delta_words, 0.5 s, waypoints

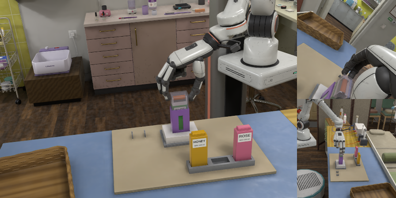R 70 514 1065, -19 98 -4, -97 -20 -11, 60, tips 21 26 176, 34 108 178, 9 108 178, -14 61 79, -31 59 72. Base. Camera 1516, -3 44 90, 100 7 0

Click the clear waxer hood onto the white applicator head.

R right 9 up 59 away 12 open 35t500482500i500517500m500516500r500497510l501496509 B500500500
